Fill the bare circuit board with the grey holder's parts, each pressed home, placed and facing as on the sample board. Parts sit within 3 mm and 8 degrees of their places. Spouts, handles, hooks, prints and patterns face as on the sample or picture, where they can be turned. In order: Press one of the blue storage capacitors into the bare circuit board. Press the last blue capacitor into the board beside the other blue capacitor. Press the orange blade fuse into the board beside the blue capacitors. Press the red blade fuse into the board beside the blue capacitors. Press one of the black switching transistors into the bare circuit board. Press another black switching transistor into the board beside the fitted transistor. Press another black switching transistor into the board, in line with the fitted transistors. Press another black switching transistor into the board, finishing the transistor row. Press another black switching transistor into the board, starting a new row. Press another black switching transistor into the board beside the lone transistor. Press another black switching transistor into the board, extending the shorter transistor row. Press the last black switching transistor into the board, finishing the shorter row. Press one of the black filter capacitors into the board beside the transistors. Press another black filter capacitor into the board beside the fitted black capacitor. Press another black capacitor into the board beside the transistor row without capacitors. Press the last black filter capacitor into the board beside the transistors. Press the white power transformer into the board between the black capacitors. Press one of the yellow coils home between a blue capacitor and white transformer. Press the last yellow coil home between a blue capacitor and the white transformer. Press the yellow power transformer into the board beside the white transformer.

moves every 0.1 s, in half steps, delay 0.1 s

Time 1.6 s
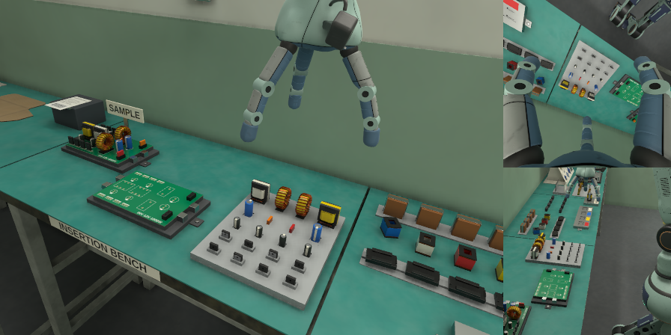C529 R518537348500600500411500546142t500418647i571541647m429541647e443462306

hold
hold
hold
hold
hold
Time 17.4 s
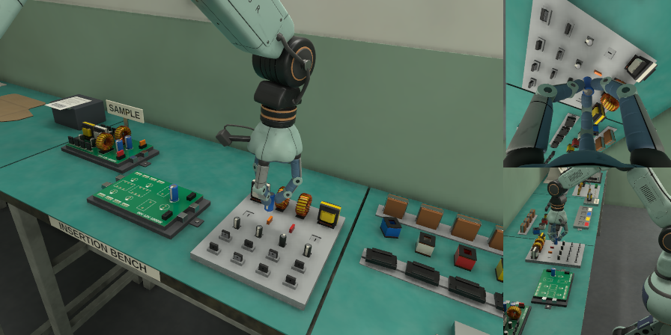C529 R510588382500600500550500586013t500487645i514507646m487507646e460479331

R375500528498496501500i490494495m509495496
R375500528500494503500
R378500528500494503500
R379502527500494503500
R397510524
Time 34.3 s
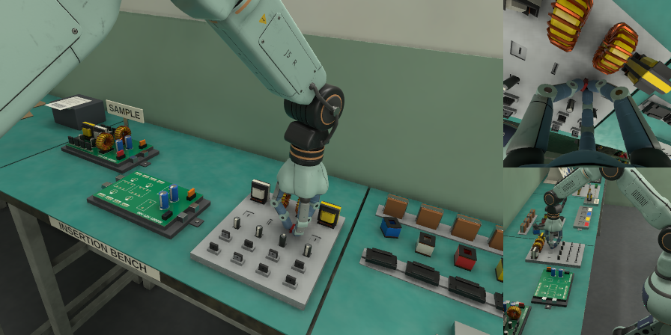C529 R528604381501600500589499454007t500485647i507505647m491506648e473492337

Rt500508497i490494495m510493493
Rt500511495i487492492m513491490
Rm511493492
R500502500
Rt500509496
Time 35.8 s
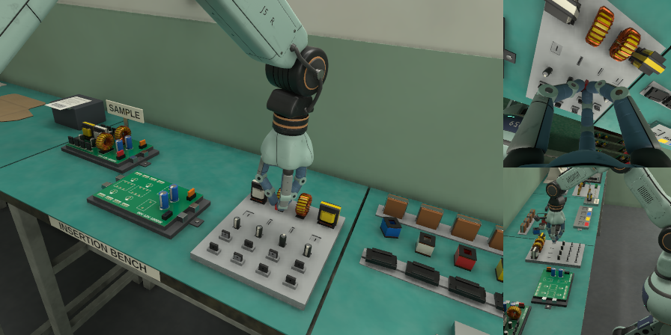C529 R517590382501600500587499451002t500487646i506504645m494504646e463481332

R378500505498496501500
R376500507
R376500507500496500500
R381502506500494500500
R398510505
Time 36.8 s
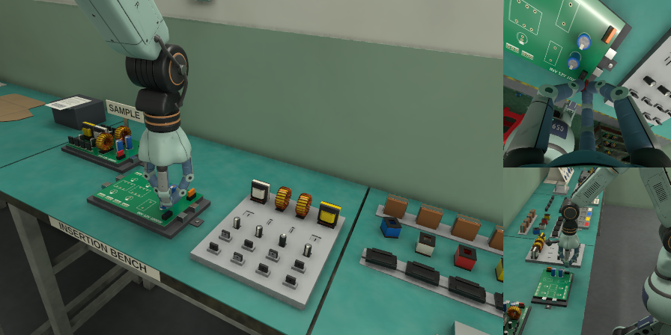C529 R464595384501600500589498454002t500487646i506504645m494504646e441470329

R500508500
hold
R501502502
hold
hold
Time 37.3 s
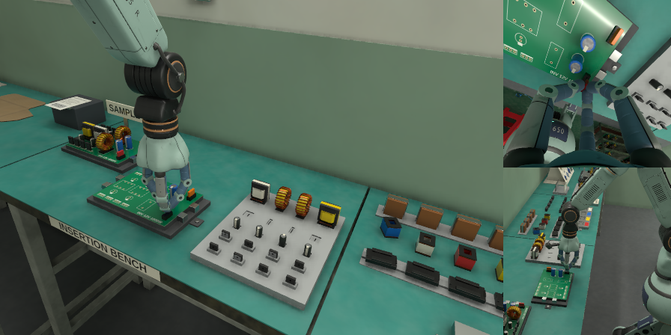C529 R464597384501600500589499454002t500487646i505504645m494504646e441470330

hold
R500502500
R500504500500498500500
R499506498
R499506498500498500500
R500506500
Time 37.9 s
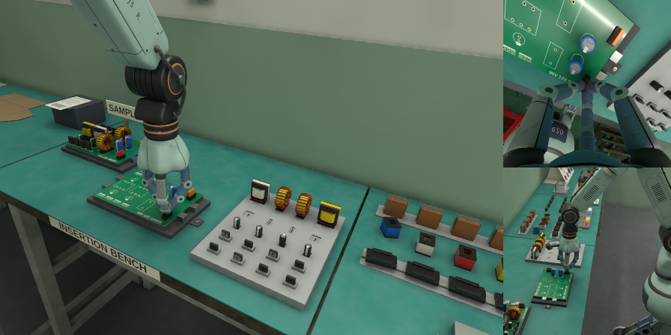C529 R464598384501600500589499455002t500487646i505504645m494504646e441471331

R500506500
hold
Ri489493494
hold
hold
R500510500t500519489i478487483m522487483
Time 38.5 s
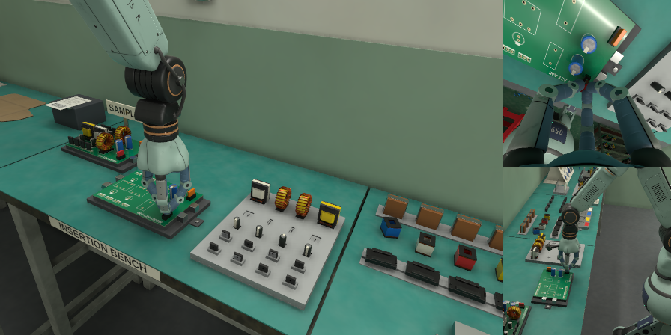C529 R464599384501600500590499455002t500487646i505504645m494504646e441471331

R500514500t500531478i466480464m535480464
R500518500t500537470i461477451m540477451
R499520498
R499522498t500534472
R500524497
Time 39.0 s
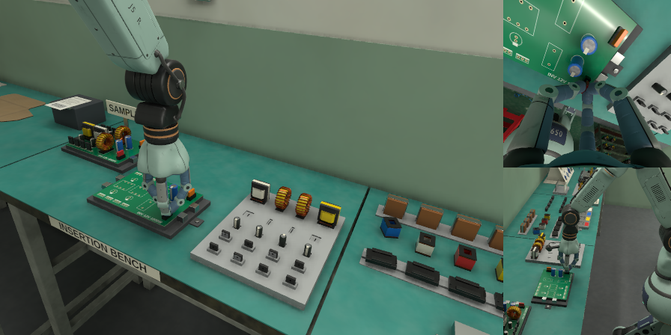C529 R464600384501600500590499456000t500490644i504504644m495504645e442472332

Ri462476453
R499518498
hold
hold
R500510497
R500504497
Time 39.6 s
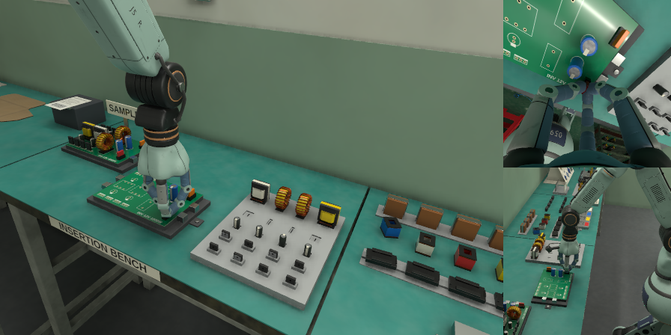C529 R464601384501600500590499456000t500490644i504504644m495504645e442472332

R499500498
R499498498
hold
Rt500534473
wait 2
Rt500519488i476485480m525485480
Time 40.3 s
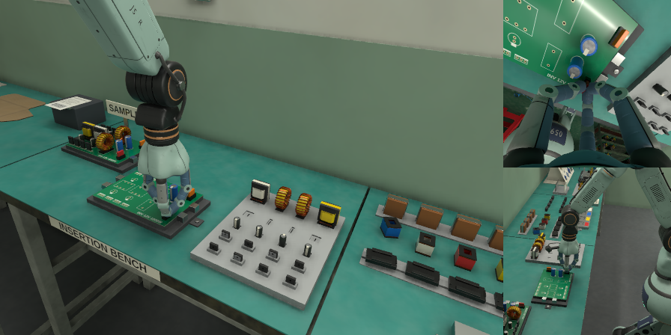C529 R464601384501600500590499455000t500490644i504504644m495504645e442472332

Rt500500499i499500500m501500500
Rt500498500i501501500m498501500
Rt500497500i503502500m497502500
R500502500t500494500i508504500m493504500
Rt500492501i509503501m493503500
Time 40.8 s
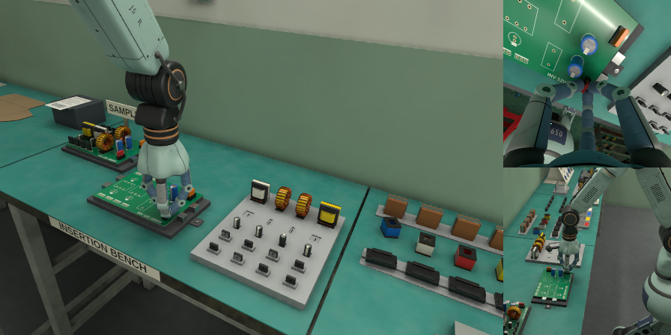C529 R464600384501600500590499455007t500486645i507506645m492506646e442472332

Rt500494501i508503501
Rt500500501m496502501
R500492500t500502501
R500480500
R505470496500494500500i501500500m499500500
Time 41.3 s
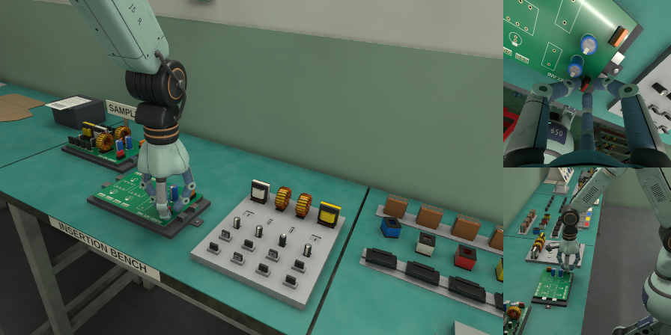C529 R464599384501600500590499455021t500481646i515510646m484509647e442472332

R514466492500484500500
R531472481498468501500
R551486468498450501500t500499500
R570496456500442500500
R584500448500442500500
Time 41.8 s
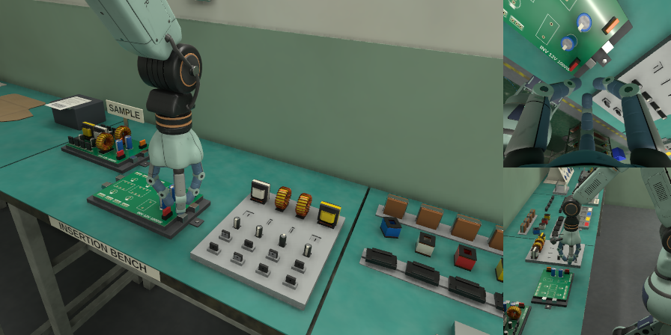C529 R472593379501600500599499483022t500481647i516510646m484509646e442469326

R591500445498444501500
R595500443498442501500
R593500444500442500500
R593502441499442498500
R593500441499442498500
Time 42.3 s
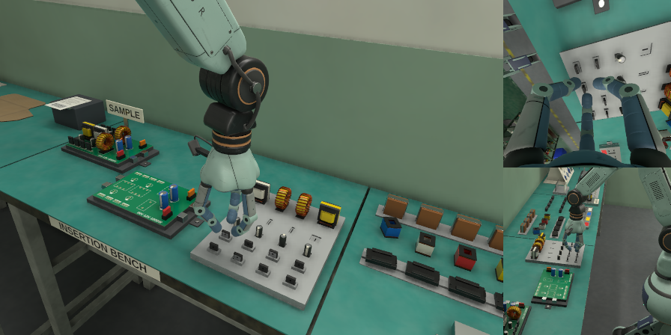C529 R497593364500600500593500536022t500481647i516510646m484509646e450469322

R592500442500442500500
R587508449500438500500
R570522456499434498500
R550534469499440498500
R531540481499458498500
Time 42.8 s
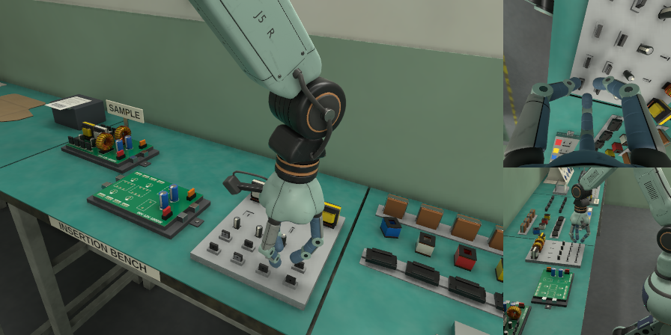C529 R520596350500600500559500580022t500481647i516510646m484509647e462474320

R517536492499478498500
R508524497500492500500
R500512497
R499504498
hold
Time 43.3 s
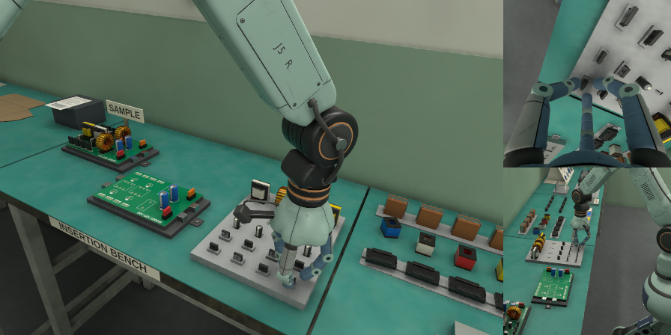C529 R523603348499600500547500588022t500481647i516510646m484509646e468478322

hold
R498502501t500505500i497498500m504498500
R500504500
R500504500t500505500i496498500m504498500
Rt500505500i496498500m504497500
Rt500505500i496498500m504497500
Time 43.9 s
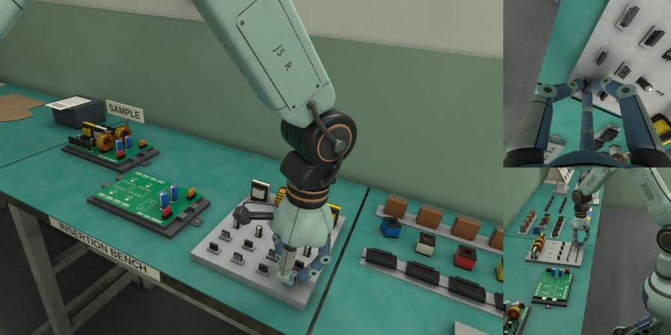C529 R523604348499600500547500588013t500486647i513508646m487507647e468479322

Rt500499500i496497500m504497500
R501500502t500499499i496497500m505497500
Ri496497500m501500499
Ri496497500
Ri495497500
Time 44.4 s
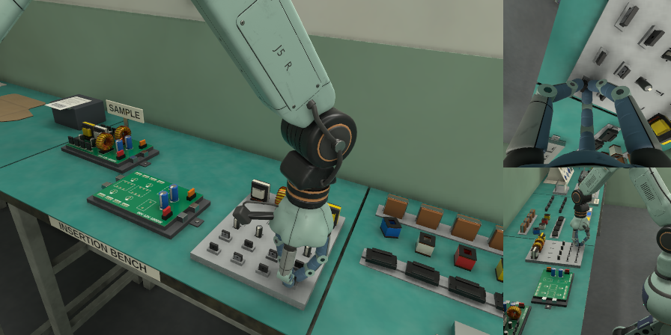C529 R523603348500600500547500588006t500485647i508504647m492505647e468479322

Rt500503498i497498497m505497498
Rt500507497i493496495m509494496
Rt500510496i491494493m512493494
Rt500508496i490494493
hold
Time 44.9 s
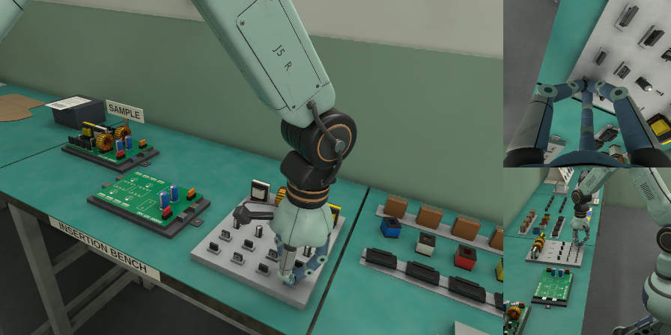C529 R523603348500600500547500588002t500487646i506504646m494504646e468479322

hold
hold
R500486500
R498470501
R492444509
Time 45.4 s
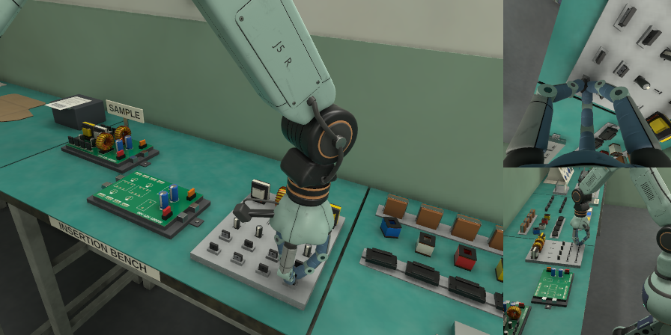C529 R523601348500600500547500588002t500487646i506503646m494504646e468478322

R482424519500502500500
R464434535
R446454554500502500500
R431478571
R422494580500498500500
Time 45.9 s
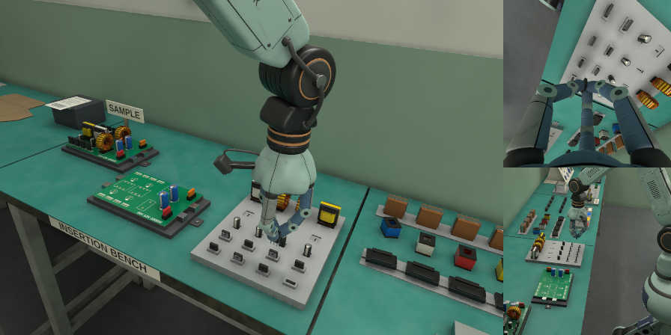C529 R513586358500600500548500588002t500487646i506503646m494504646e457471319

R418500583500494500500
R416500585503494500500
R418500583503496500500
R419502582501496502500
R418502583501496502500
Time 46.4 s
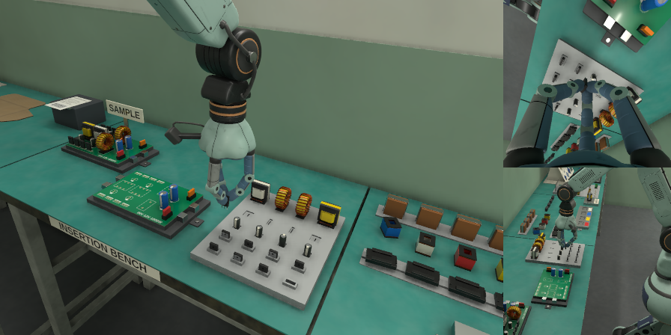C529 R491586380501600500545499589002t500487646i506503646m494504646e449470325

R418500583501496502500
R416500585
R416502585501498502500
R416500585
R418502581503500500500
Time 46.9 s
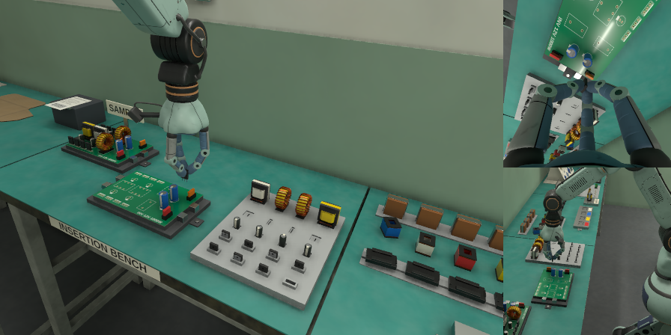C529 R468586403501600500542500591002t500487646i506503646m494504646e443474335

R432516570503504500500
R447532553501508502500
R465544537501508502500
R479546521
R490534507503502500500
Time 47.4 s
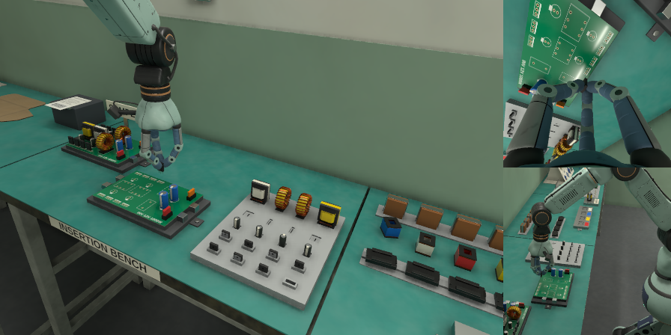C529 R453593418501600501547499589002t500487646i506503646m494504646e438481346

R498520501
R502510499
R500506500
hold
hold
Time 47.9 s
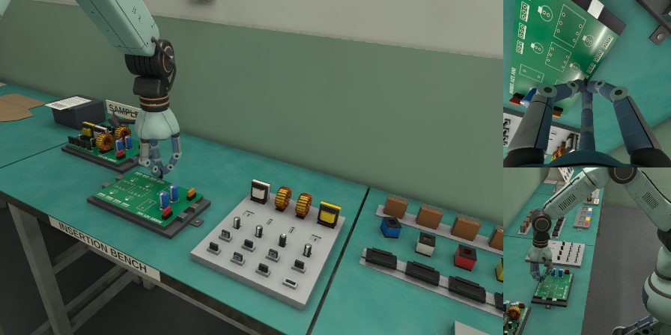C529 R452598419500600502547498588002t500487646i506503646m494504646e439484349

hold
R501500502
R501502502
R501504502
R500506500
R500506500
R500506500
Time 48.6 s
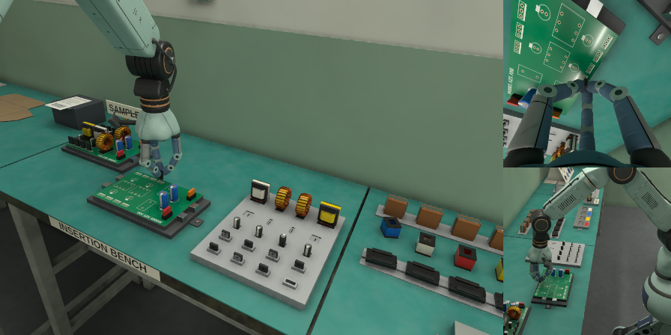C529 R452598419500600502547498588002t500487646i506503646m494504646e439484349

hold
hold
hold
R500504500t500512494i485491489m516491489
R500508500t500517491i479488484m521487484
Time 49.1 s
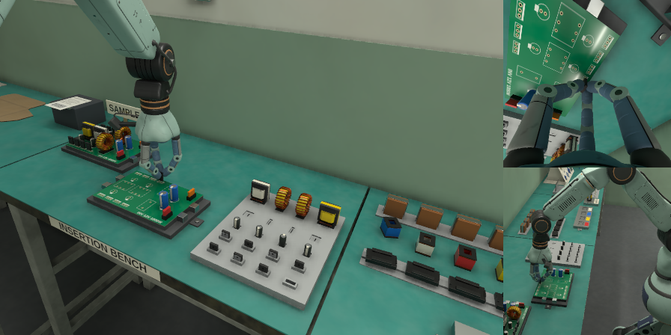C529 R452599419500600502547498588002t500487646i506503646m494504646e439484350

R500510500t500518490i479488483m522487483
R500510500
R500514500m521488484
R500516500t500517491
R500508500
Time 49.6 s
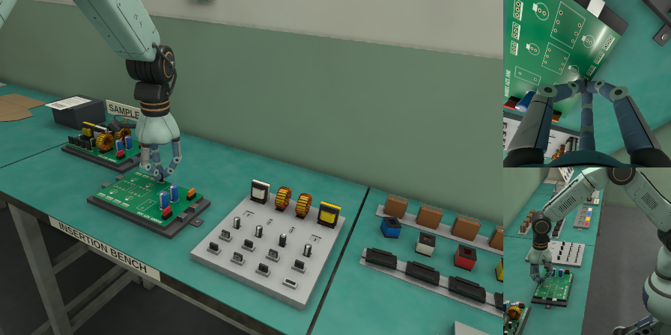C529 R452600419500600502547498588000t500488645i505503645m495503645e439485350

R500502500
R501500502
R501496502
hold
hold
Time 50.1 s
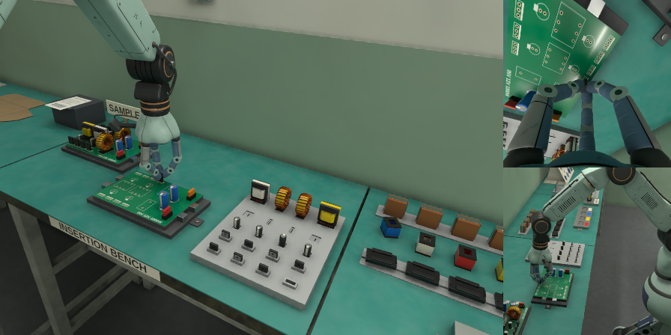C529 R452600419500600502547498588000t500487646i505502645m495503645e439485350

R500498500t500514493i484491489m516491489
R500500500t500505498i494497497m506497497
Rt500499500i501500500m499500500
Rt500497500i503501500m497501500
Rt500495499i504502499m496502499
Rt500493500i508505500m492505500
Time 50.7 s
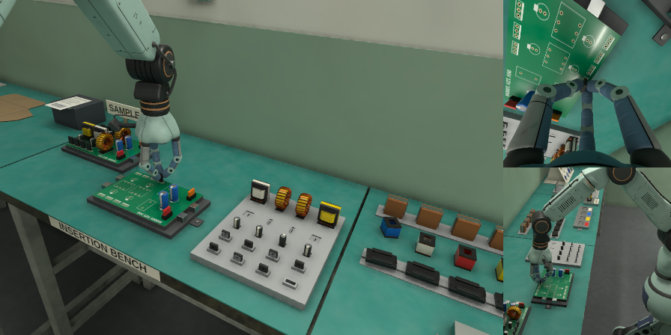C529 R452600419500600502547498588005t500485646i507504646m493504646e439485350

Rm492505501
R500500500t500500501
R500492500i503502501m496502501
R502482499
R508464491500498500500i501501501
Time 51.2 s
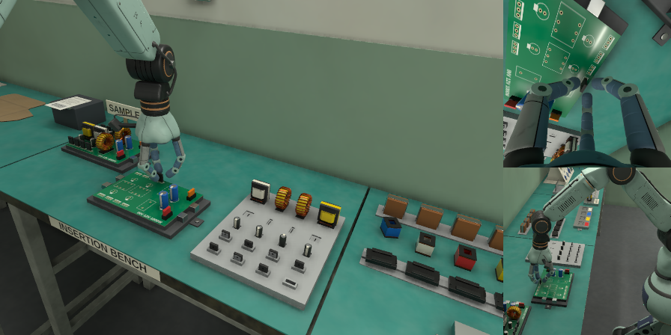C529 R452599419500600502547498588021t500480647i515508646m485509646e439484350

R518450481500496500500
R534454462500494500500
R552470443497492500500
R568486425
R577496416
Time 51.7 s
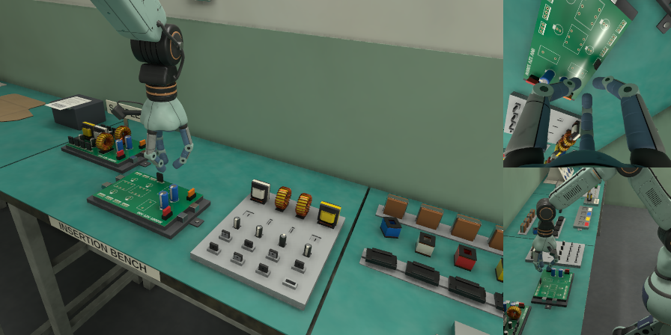C529 R460589411500600502543498590022t500481647i516509647m484509646e440477341

R581498412
R580500414500502500500
R579500412500504500500
R579500412497504500500
R579500412497506500500
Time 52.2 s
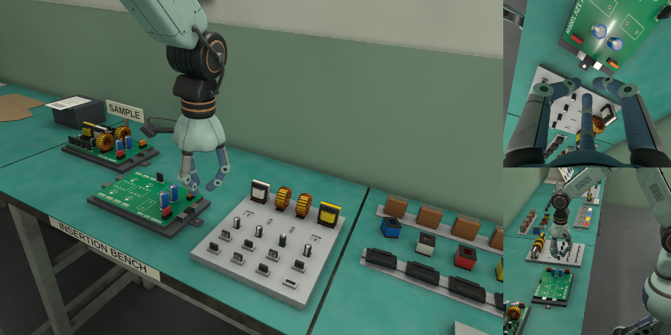C529 R481589387500600502544498590022t500481647i516509647m484509646e446471329

R580502414497506500500
R581512412499506498500
R577524413499506498500
R565540427497502500500
R552550443497496500500
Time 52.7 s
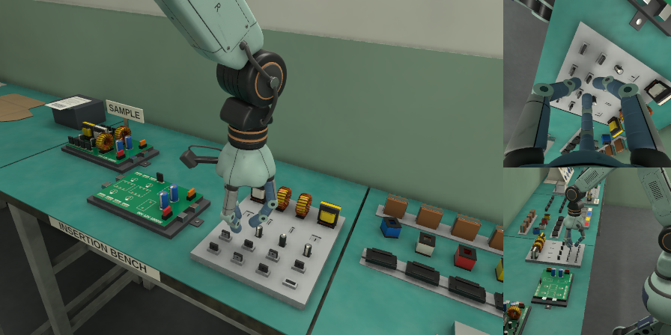C529 R503591364500600501548499587022t500481647i516509647m484509646e453470322

R536548462
R520536477499498498500
R508524491
R503514498
R500506500
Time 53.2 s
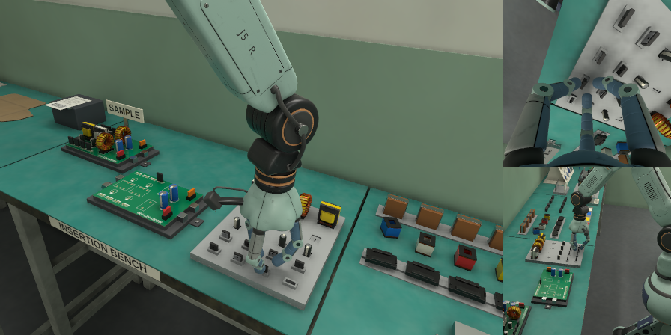C529 R512602354500600500547500589022t500481647i516509647m484509646e462475323

hold
hold
hold
R500502500t500505500i495497500m504498500
R500504500
Rt500505500i495497500
